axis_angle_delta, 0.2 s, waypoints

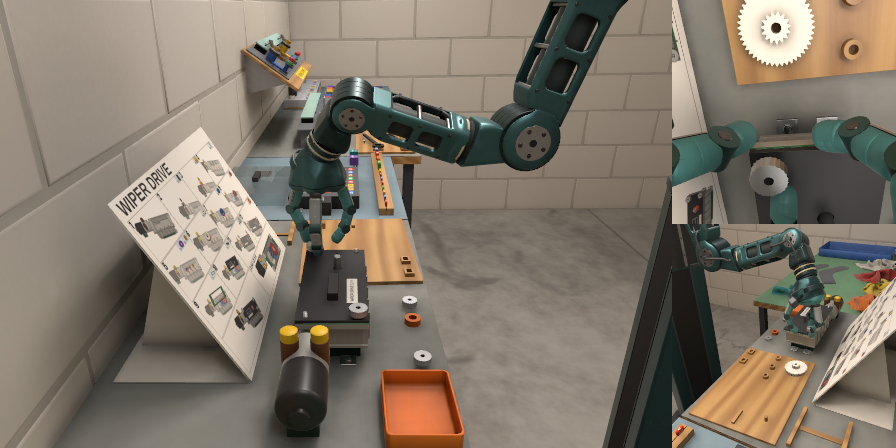R 468 140 959, -1 0 -100, -98 20 1, 44, tips 0 -28 153, 25 14 153, -29 17 153. Base. Camera 124 873 1329, 36 -85 -39, -92 -39 -2

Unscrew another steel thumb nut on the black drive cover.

position: -0.8 0.4 0.2; rotation: 0.06 -0.05 -1.00 5.7; gripper: 3.8; thumb: 0.0 0.0 0.0; index: 0.0 0.0 0.0; middle: 0.8 -0.5 -0.3
base: 0.0 0.0 0.0
